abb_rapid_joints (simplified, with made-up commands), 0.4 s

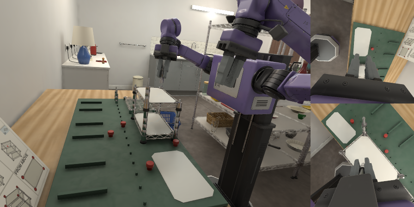R joints 111 18 94 87 -48 -92 38, 511 67 275, 21 36 -91, 87 -50 0, 16. L joints 121 76 95 105 -21 -146 -1, 443 388 323, 21 0 -98, 98 -1 21, 20. Torso joints 674. Base. Camera 771 807 407, -30 -90 -32, -95 28 10
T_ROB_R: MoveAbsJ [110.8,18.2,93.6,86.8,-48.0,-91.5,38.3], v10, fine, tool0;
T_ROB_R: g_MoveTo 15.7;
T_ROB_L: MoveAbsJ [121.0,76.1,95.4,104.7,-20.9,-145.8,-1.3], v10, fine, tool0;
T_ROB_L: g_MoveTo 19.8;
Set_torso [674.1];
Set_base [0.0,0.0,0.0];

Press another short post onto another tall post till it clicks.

T_ROB_R: MoveAbsJ [112.6,5.3,92.1,84.1,-51.4,-86.7,46.3], v300, fine, tool0;
T_ROB_R: g_MoveTo 0.3;
